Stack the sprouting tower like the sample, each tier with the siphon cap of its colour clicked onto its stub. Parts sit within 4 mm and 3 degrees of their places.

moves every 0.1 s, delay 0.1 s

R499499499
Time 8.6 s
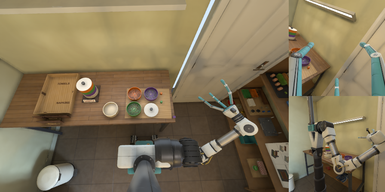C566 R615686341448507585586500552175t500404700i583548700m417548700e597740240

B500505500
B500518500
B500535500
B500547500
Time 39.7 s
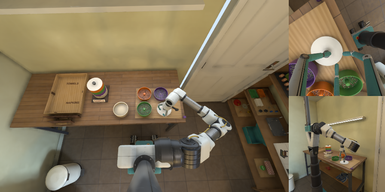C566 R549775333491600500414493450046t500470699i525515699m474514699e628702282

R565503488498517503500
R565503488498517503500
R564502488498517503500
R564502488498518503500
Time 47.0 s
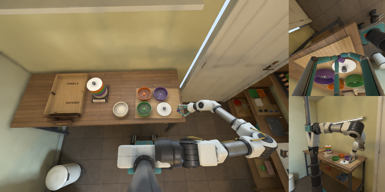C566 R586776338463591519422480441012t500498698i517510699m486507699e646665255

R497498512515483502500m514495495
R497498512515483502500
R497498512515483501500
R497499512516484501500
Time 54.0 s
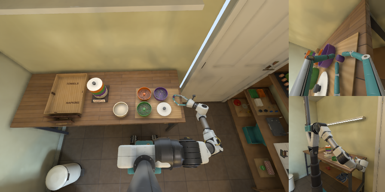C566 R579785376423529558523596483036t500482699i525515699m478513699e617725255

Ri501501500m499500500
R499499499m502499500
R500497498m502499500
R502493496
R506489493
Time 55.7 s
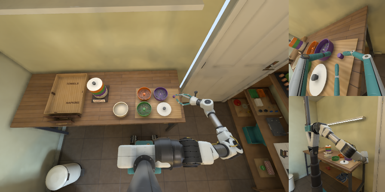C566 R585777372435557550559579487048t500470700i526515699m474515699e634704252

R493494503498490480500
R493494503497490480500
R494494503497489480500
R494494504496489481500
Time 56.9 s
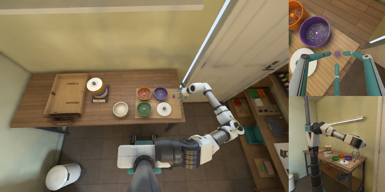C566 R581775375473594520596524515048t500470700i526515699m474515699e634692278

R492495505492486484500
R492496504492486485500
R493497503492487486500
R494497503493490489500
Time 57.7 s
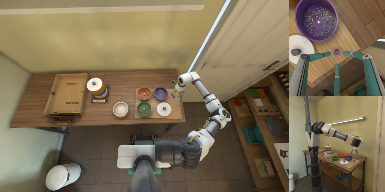C566 R580774376499600501593500538048t500470700i526515699m474515699e623694297

hold
hold
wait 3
R498502500t500503500i497498500m504498500
R497506501t500505499i495497499m505497499
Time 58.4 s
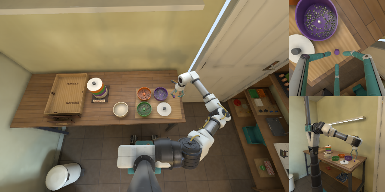C566 R580774376500600500592500539047t500470700i526515699m474515699e622694298

R495513502t500503500i499499500m501499500
R494518502t500503500i498499500m502499500
R495522501501500500500t500499501i500500501m500500501
R498522500t500499500
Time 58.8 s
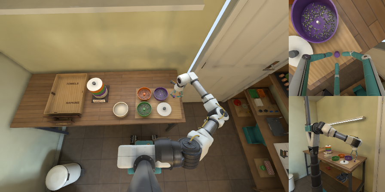C566 R579779377500600499592500539039t500475700i523513699m477513699e621695299

R499518499
R499513499
R499507499
hold
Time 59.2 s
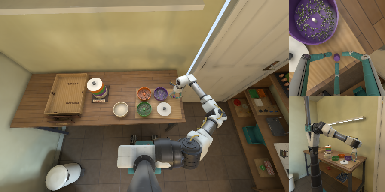C566 R578786377500600500592500539040t500474700i523513700m477513700e619698299

hold
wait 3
Rt500506500i494497500m505497500
Rt500511500i490494500m510494500
Rt500504499i495497498m505497498
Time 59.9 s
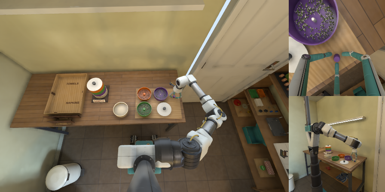C566 R578786377500600500592500539038t500475700i522513700m478513700e619698299

Rt500510497i487492496m513493496
Rt500504500i498499500m503498500
Rt500506499i493496499m507496499
Rt500512496i484491494m515491494
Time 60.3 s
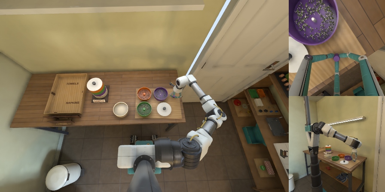C566 R578786377500600500592500539020t500483698i513507698m486508698e619698299

Rt500518493i476486489m524486489
R499496499
R499492499t500516495
R498483499i477488490
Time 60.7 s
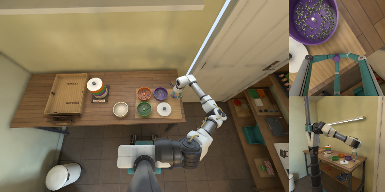C566 R578786377500600500592500539017t500485698i513507699m487508699e619698299

R497473499
R489465501
R476461502
R461468505
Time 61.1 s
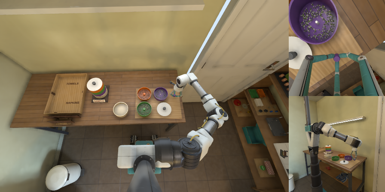C566 R578779377500600500592500539017t500485698i512507699m487508699e620696299

R448481506
R442495507
R439502508t500515495i477489490m523485489
R444506507
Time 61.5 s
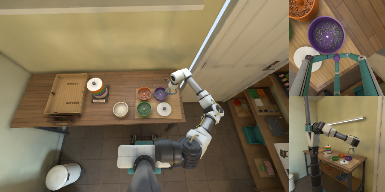C566 R565771379500600500592500539017t500485698i512507699m487508699e614696307

R453509506
R467511503
R482512501
R493509500
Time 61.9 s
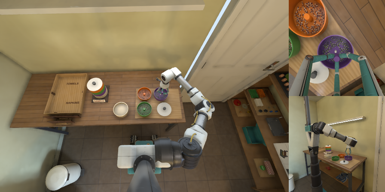C566 R546774382500600500592500539017t500485698i512507698m487508699e603699314

R498505499
hold
hold
Ri477490490m524486489
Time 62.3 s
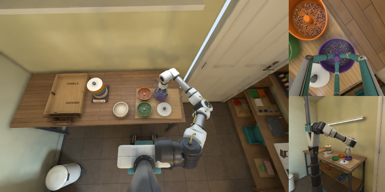C566 R544777382500600500592500539017t500485698i512507698m487508699e602700314

hold
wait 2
R500499499
R501500499
R501501500
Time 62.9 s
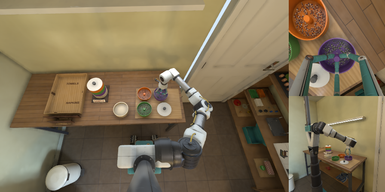C566 R544777382500600500592500539017t500485698i512508698m487508699e602700314

R501502500
R500503499
R499505499
R499506498
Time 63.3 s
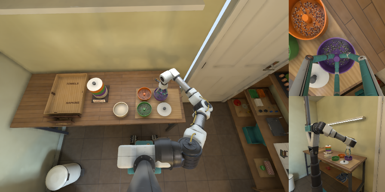C566 R545778382500600500592500539017t500485698i512508698m487508699e602701314

R499506499
R499506499
R499506499
R499506499
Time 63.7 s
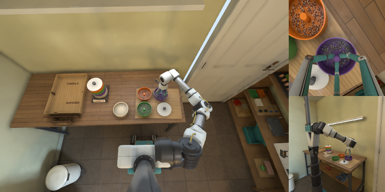C566 R545781382500600500592500539017t500485698i512508698m487508699e602701314

R499506499
R499506498t500514495i476490490m524487489
R499506498
R499505499
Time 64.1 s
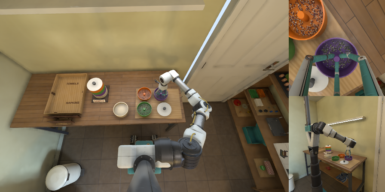C566 R545783382500600500592500539017t500485698i512508698m487508699e601702313

R499505499
R499507499
R499509499
R499511499
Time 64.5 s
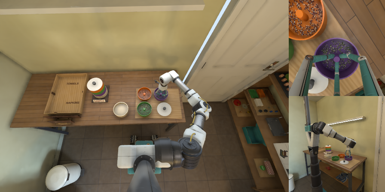C566 R545784383500600500592500539017t500485698i511508698m486508698e601703314

R499512499
R500514499t500515495i480487491m523487491
R500516499
R500499500
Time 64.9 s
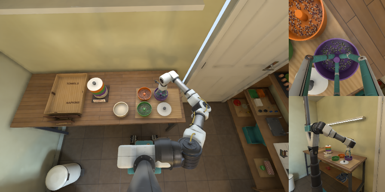C566 R545785384500600501592500539016t500486697i510508697m485508698e601703315

R500497499
hold
hold
hold
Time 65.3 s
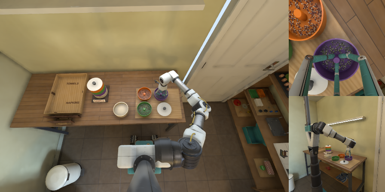C566 R545785383500600500592500539016t500486697i511506697m485508698e601703314

hold
R499495498
R499492498
R499490498
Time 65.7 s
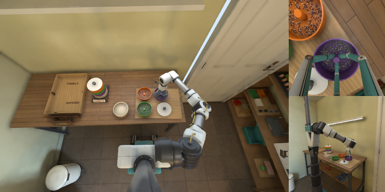C566 R545785383500600500592500539016t500486697i511506697m485508699e601703313

R498491499
Ri479490491m523485490
hold
hold
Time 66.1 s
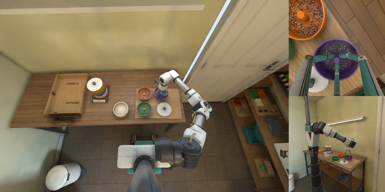C566 R545783382500600500592500539016t500486697i511506697m485509699e601702313

hold
R499501499
R499504499
R499507498
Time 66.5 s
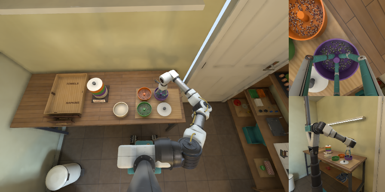C566 R544783382500600500592500539016t500486697i511506697m485508699e601702313

R499507498
hold
hold
hold
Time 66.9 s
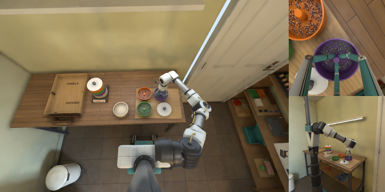C566 R545785382500600500592500539016t500486697i511506697m485508699e601703313

R499499499t500508498i489495497m512493496
R499498499t500500501i500500501m500500501
R499496499t500499500i501500500m499500500
R499495499t500499500i501501500m499501500
R499491499t500498499i501501499m499501499
R499484499t500498499i502501499m498501499
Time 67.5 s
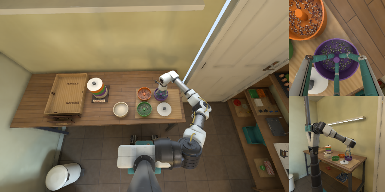C566 R545785382500600500592500539021t500484698i513507698m483509699e601703313

R499472499t500490501i509505501m493504500
R499461499t500484501i515508501m488507500
R499455499500498499500t500480502i518511502m485509501
R499457499500496499500t500481501i518511501m484509501
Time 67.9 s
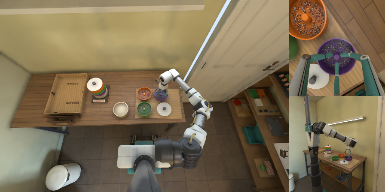C566 R544777382500600500592500539039t500474699i521512699m476513699e603700314

R498477499499493499500t500482500i517510500m484509500
R498499499499493500500t500482500i516509500m485509500
R498515498499495500500t500482500i516509500m485509500
R499516499t500482500i516509500m485509500
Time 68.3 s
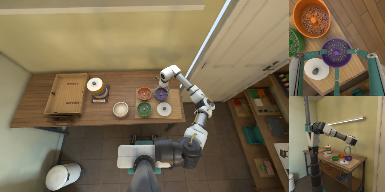C566 R544768382501600500589499545087t500449699i543525699m456525700e604696316

R499510499t500483500i516509500m484509500
Rt500483500i516509500m484509500
Rt500483500i515509500m484509500
Rt500487500i513507500m488507500
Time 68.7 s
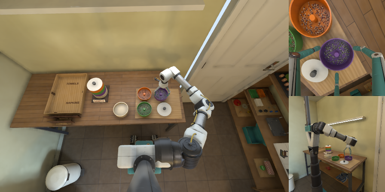C566 R544772382500600500588500547128t500429700i560535700m439535700e603697315

Rt500492500
hold
hold
hold
R500504498
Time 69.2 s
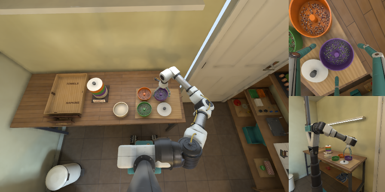C566 R544772382500600500589500547162t500412700i576544700m425543700e603697315

R501510497
R501519497
R500524498
R499523499
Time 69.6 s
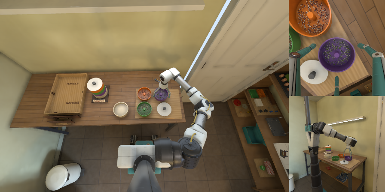C566 R545777382500600500589500546162t500412700i576544700m425543700e603698315

R499519499
R499510499
hold
hold
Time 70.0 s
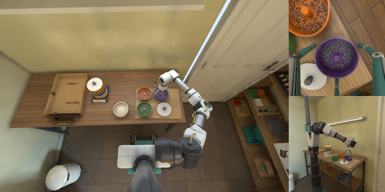C566 R545783381500600499589500547162t500412700i576544700m425543700e602701314

hold
R499499499t500505500i496498500m503498500
hold
Rt500504500i496498500m503498500
Rt500504500i496498500m503498500
Rt500504500
Rt500504500i496498500m503499500
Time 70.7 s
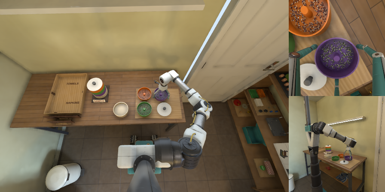C566 R545783382500600500589500547153t500417700i572541700m428541700e602701314

Rt500504500i496498500m503499500
Rt500504500
Rt500504500i496498500m503498500
Rt500499500i496498500
Ri501500500m503498500
Rt500504501i497497501
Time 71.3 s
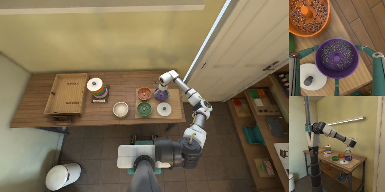C566 R545783382500600500589500547140t500424700i566539699m433539700e602701314

Rt500510501i490494502m510495502
Rt500515501i482490502m516491502
R499496499t500514501i482489502m517490502
R499492499
R499482499m517489502e503498499
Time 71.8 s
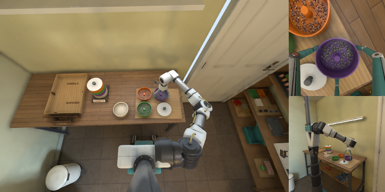C566 R545783382500600500589500547137t500426700i565539700m435538700e602701314

R499471499
R493463496
R482459491
R467465484
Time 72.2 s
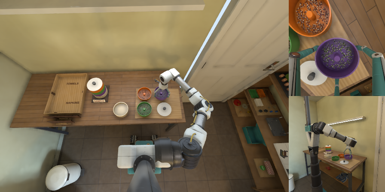C566 R544775381500600500589500547137t500426700i565538700m435538700e603699314

R454478478
R445491473500500500500
R441497472
R441498471
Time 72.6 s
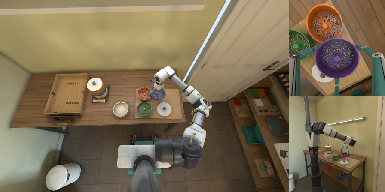C566 R531767375500600500589500546137t500426700i565538700m435538700e598698318

R441498472
R441498472e466513509
R441499472e463513508
R441499471e462513507
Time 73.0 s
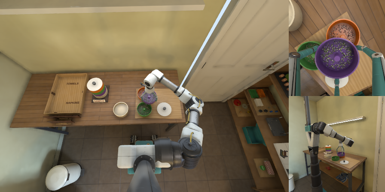C566 R513767367500600500589500546137t500426700i565538700m435538700e587702322

R441498472i482489501m517491501
R442498472500499501500
R443498473
R447498474
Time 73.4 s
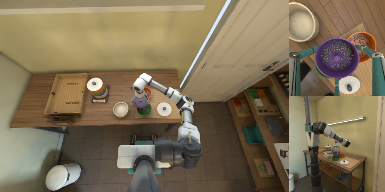C566 R493767357500600500589500546137t500426700i565538700m435538700e573706325

R453498477
R463498482
R475499488
R485499492
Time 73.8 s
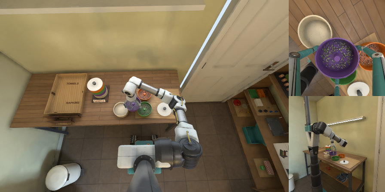C566 R475767348500600500588500547137t500426700i565538700m435538700e560707326

hold
hold
hold
hold
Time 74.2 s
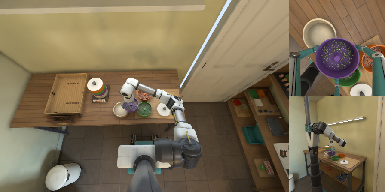C566 R471767346499600500588500547137t500426700i565538700m435538700e557708326

hold
hold
hold
Ri482490502
hold
R500499500
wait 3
